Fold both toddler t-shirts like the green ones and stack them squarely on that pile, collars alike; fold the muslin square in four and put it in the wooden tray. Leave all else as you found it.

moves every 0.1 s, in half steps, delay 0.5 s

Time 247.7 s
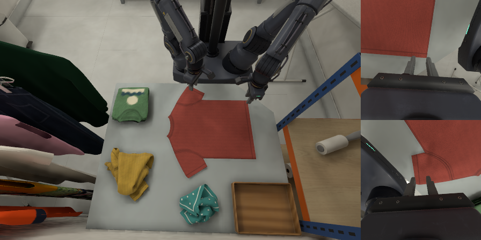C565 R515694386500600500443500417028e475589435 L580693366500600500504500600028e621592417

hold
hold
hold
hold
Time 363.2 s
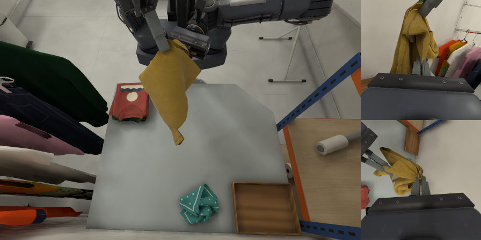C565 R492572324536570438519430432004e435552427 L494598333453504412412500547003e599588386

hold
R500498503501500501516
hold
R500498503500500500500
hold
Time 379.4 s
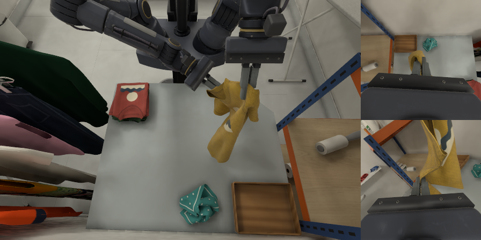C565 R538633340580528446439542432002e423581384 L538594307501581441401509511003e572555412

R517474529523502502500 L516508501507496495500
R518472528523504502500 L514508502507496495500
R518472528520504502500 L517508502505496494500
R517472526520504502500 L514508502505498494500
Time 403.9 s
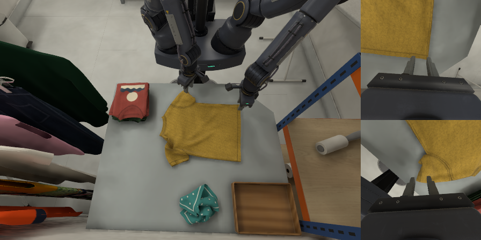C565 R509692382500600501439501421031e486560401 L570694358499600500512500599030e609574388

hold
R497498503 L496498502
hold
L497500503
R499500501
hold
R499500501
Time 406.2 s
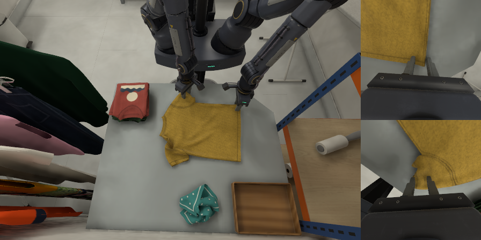C565 R506703381500600499434499424030e494568393 L568702361499600491510509599030e603575383

hold
hold
R500502503 L499502501
R500504503
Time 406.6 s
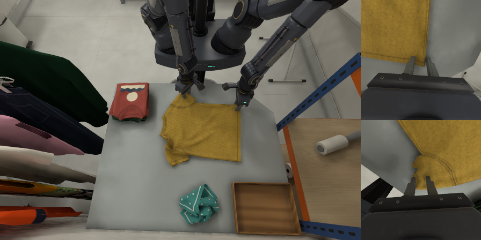C565 R506703381500600499434499424027e494568393 L568703361499600491511509599030e603575383

R499504501 L499504501
R499504501 L500504500
hold
L500504500
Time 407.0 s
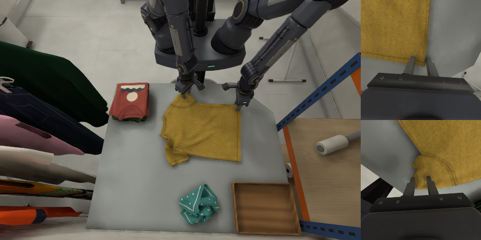C565 R506703381500600500434500425030e494568393 L568703361499600491511509599030e603575383

hold
R499504499500500500495 L500502500500500500495
L500502497
R497502497500500500490 L498502496500500500490
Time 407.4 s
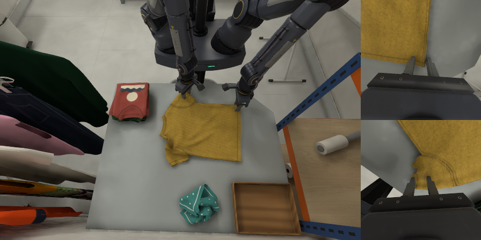C565 R506703381500600500434500425029e495568392 L568703361499600491511509599030e602576382

R494502497 L498502493
R493504496500500500490 L500502494497500500495
R494504497500500500494 L498500493497500500500
R494502497500500500490 L498500496500500500495
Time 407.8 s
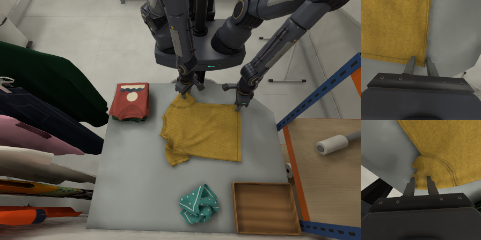C565 R506703381500600500434500425030e494568392 L568703361499600492511508599030e602576382

R494502497 L500502494
R494504497499500501496 L500502497500500500497
R494504497 L500502497
R496502496 L500502497
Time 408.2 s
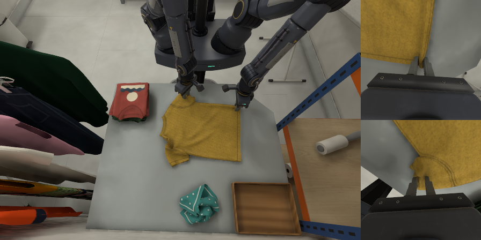C565 R506703380500600500434500425015e493568392 L568703360499600491511509599014e602576382

R494502495 L498502496
R496504496
L499504499
hold
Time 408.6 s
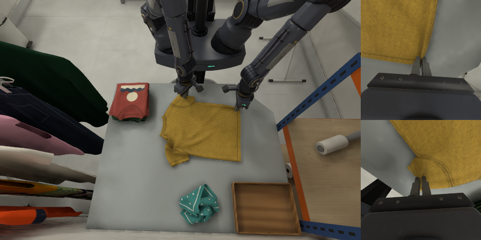C565 R505703379500600500434500424006e492569391 L568703359498600491511509599005e603577382

L500502500
R497502500
hold
hold
hold
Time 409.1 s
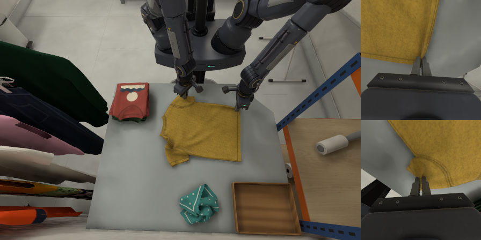C565 R504703378500600500434500424005e492569391 L568703358498600491511509599004e603577382

hold
R498498496501496499500 L499500499501500499500
R497492492503492500500 L498496496504500498500
R495482485504486498500 L498492493506500500500
R498474482506482500500 L498488493507500498500
R496470477508478500500 L498486490508500500500
R498468476510476498500 L498484490510500498495
R496466472510476498500 L498484490511500500500
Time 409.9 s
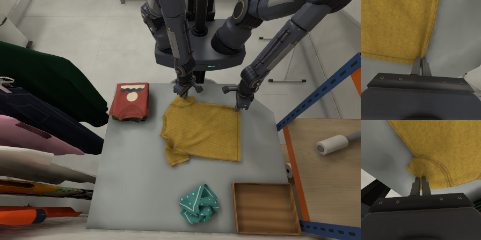C565 R504703378500600500435500424005e491569391 L568703358499600492511509599004e603577382

R495464473510476498500 L497482492511500500500
R496466475508476500500 L498484490511500500500
R498468476508476500500 L498484490510500498500
R499466475510474498500 L498484490510500498500
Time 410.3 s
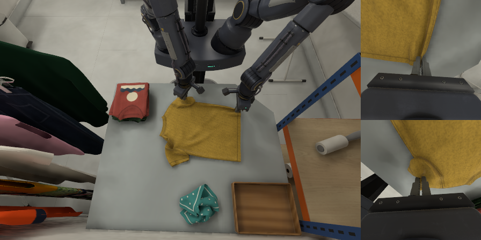C565 R504699374500600505445504417005e482567390 L568701356499600497511503599004e605578382

R496466475510474498500 L498482490510498498500
R495468473508476500500 L498482490513498498500
R496472472508476500500 L498484490513500498500
R497478468510476498500 L498488487511500500500
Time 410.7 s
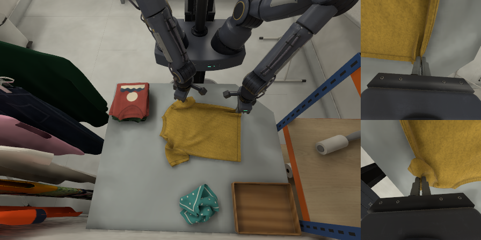C565 R503692368499599512460511409005e472567390 L568698354500600505511495599003e608580382

R496488463510476498500 L497490486510500498500
R496502463510474498500 L498494485510500498500
R494516465508474500500 L497502486511500500500
R495524468508476500500 L498508485511500500500
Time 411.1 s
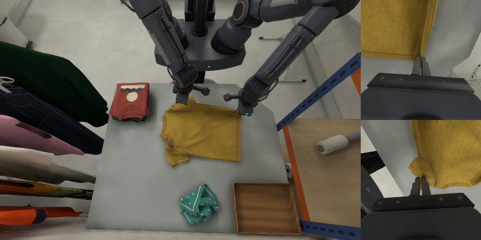C565 R502685362497598518478517404005e468568389 L567695351501599512510488599003e608581381

R496528469508476500500 L497510486510500498500
R496528469508476500500 L498510487510500498500
R496528469508476500500 L498512487510500498500
R497526470508476500500 L498512487510500498500
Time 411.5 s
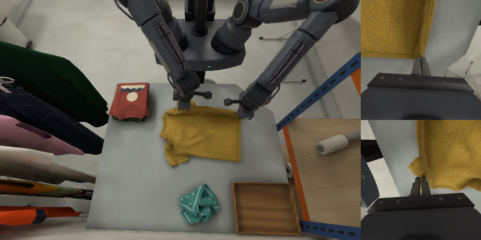C565 R502682355495597525495524403005e467573385 L567693348502598520510480597003e607584378

R497526470510476498500 L498510487510500498500
R496526469508474497500 L498510487511500500500
R496528469507474498500 L498512487511500500500
R496526472507476498500 L498512487510500498500
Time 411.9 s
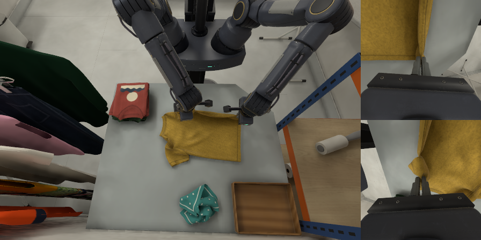C565 R501688348490595530513531406005e469581377 L567695344503596528510472596003e606589373

R496522475508480500500 L500508489507500498500
R496516480506486500500 L497506492506500500500
R498512487503490500500 L497504494504500498500
R498504496500494500500
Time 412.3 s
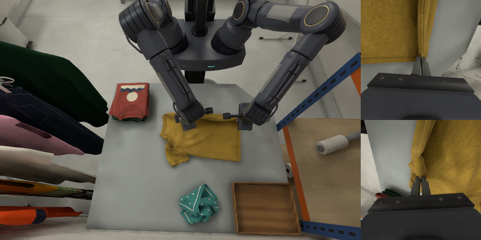C565 R500693341486593534529537412005e472590371 L566697341504594535509465593003e604595369

hold
R499498501
hold
L501498501501500501500
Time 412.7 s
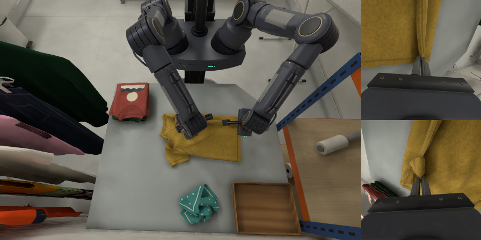C565 R500698335481591537542542419005e475599366 L566700339504591541509459591003e602600366

hold
hold
hold
R504494498
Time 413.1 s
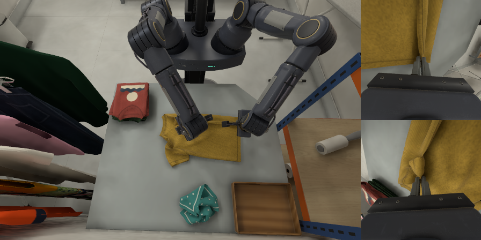C565 R500699334480591537544542421005e475600366 L566700338505591542509458590003e601601365

R507488493 L499500501
R511486488
R511486488
R511490488
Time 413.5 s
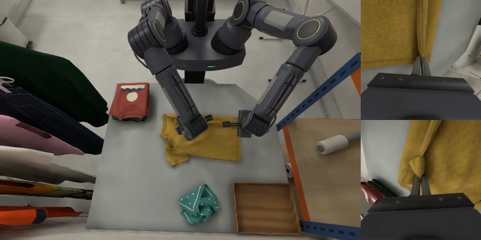C565 R500699334480591537544542421005e475600366 L566700338504591542509458590003e601601365

R508496488
R507504490
R507508493
R505510494
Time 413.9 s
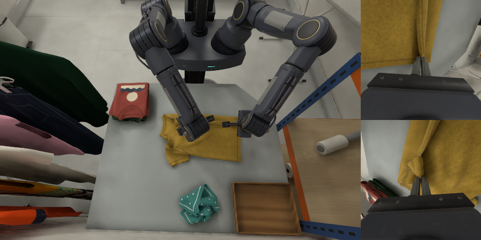C565 R501697332480591537544542421005e476600366 L566700338504591542509457590003e601601365

R503510497
R500508500
hold
hold
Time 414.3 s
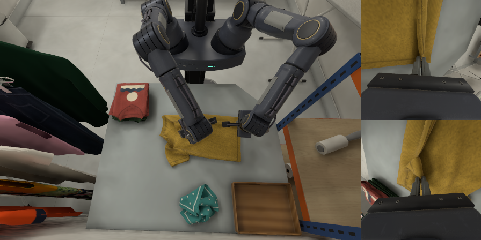C565 R503697330480591537544542421005e478602365 L566700338504591542509458590003e601601365

hold
L499498501500500500510
L499498501500500500504
R500496500500500500507 L499498501500500500508
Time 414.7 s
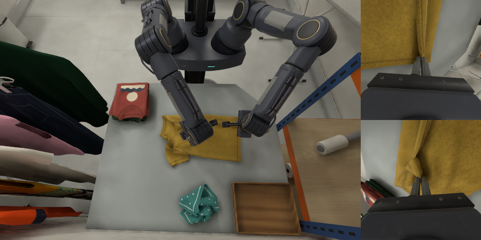C565 R504699329480591537544542421005e479605364 L566700338504591542509458590003e601601365

hold
hold
hold
hold
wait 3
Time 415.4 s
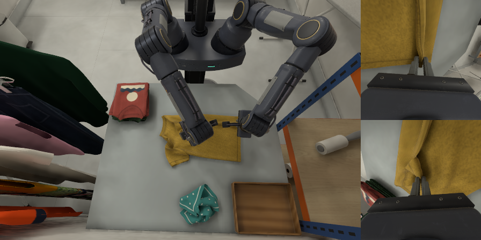C565 R504699329480591537544542421012e480605364 L566700338504590542509457590004e601601365

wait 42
R500498503500500500508 L499498501499500499508
hold
R500498500 L499496501
hold
hold
hold
hold
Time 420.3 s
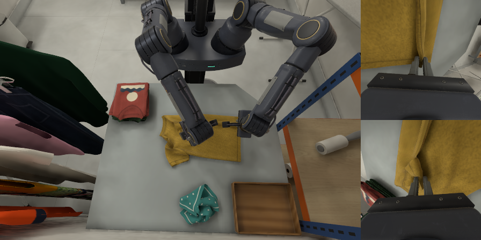C565 R504699329480591537544542421012e480605364 L566700338505591542509458590011e601601365

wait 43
R499498501499500499504 L500500500499500501504
R500498500494500497500 L499500499493500502500
R504500496488500495500 L498498496487500502500
R510500493486500492500 L498498493482500502500
R512500487483500489503 L498500487479500502500
R513500483481500488500 L498500485477500501500
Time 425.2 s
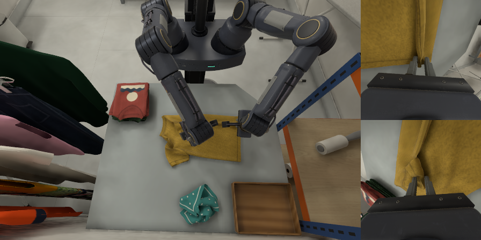C565 R504699328480591537544542421020e480605364 L566700338505591542509458590019e601601365

R515500478480500489500 L498500479476500502500
R515500478481500491500 L496500477476500502500
R513500477481500491500 L498500476477500501500
R508500477481500488500 L496500475477502501500
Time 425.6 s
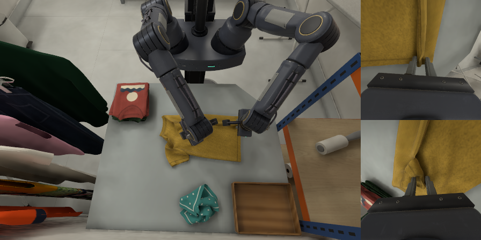C565 R505699327483594531545535418024e478602365 L566700337503594534510465593023e602598367

R501494476484500491500 L496496475482500502503
R498486476487500493500 L495490473487500502500
R498478476491500495503 L496482469490500502504
R495468476493500496500 L496474466492500500500
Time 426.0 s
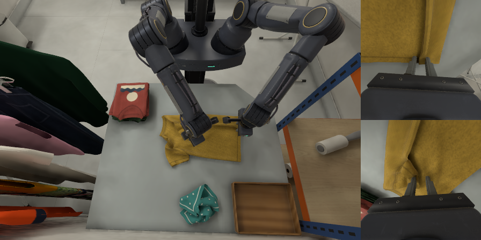C565 R509699322491598516548519414025e476598367 L565700332502599517510483598023e603593370

R493466475493500496500 L496474466494500500500
R495472473493500496500 L496478463494500500500
R493482472494502497500 L496486461
R490490472 L493494461500500500500
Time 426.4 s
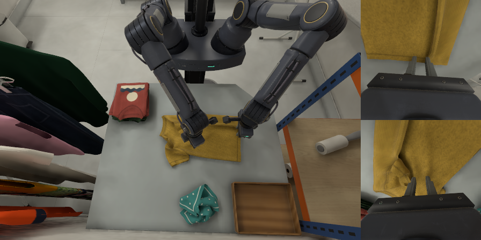C565 R509698317497600506548507413025e473596368 L565699326501600505510495599023e603591371

R483498471499504499500 L493498461503500500503
R478500468499506499500 L491500459504500498500
R471502470500506500500 L491500459506500500500
R468502470500506500500 L490502458506500500500
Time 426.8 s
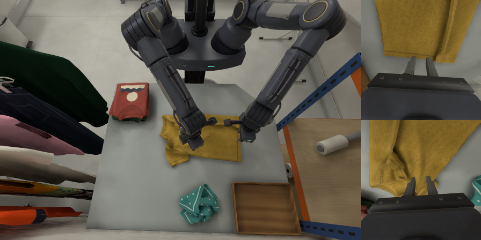C565 R508692311499600501548501412028e472595368 L564695318500600501510499599027e601592370

R461504469500506500503 L491502454504500498500
R458504469 L488504454504500498500
R461504472500504500500 L490506458503500500500
R468506479 L492506468503500500500
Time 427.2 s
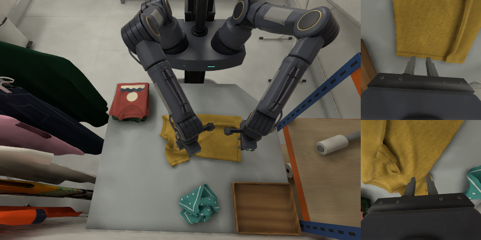C565 R505692305500600500546500411028e471597367 L563694310501600503510497599030e599596366

R481502488499502501500 L495502482
R490500496
hold
hold
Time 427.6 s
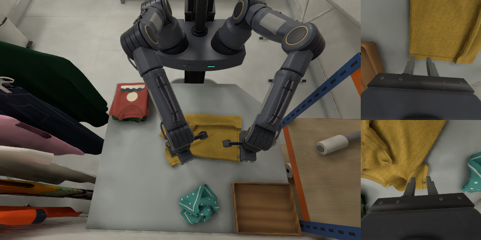C565 R498692298500600500543500410028e469602365 L561695301501600507510493599030e592605361

hold
hold
hold
R500504506500502500500 L499502501
